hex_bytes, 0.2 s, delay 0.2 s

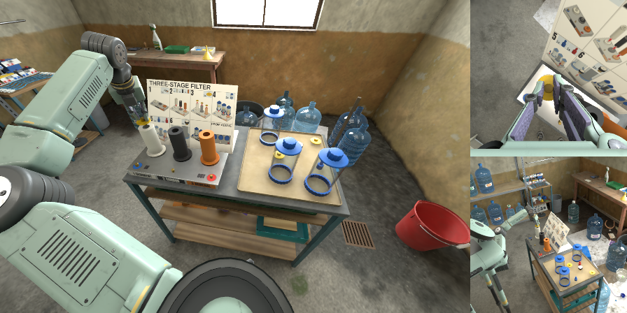R -353 335 559, -16 93 35, 91 0 42, 16. Camera 557, 0 70 71, 100 0 0

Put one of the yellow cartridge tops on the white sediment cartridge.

7DA804862800800800E8C
